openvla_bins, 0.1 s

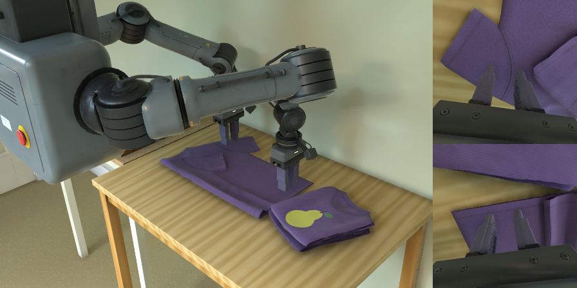R 199 108 1327, 5 88 47, -73 36 -58, 30. L 44 -17 1577, 6 88 48, -73 36 -58, 32. Base. Camera 777, -5 -88 -47

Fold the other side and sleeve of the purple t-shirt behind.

131 124 129 128 128 128 82 130 124 128 128 128 128 88 128 128 128
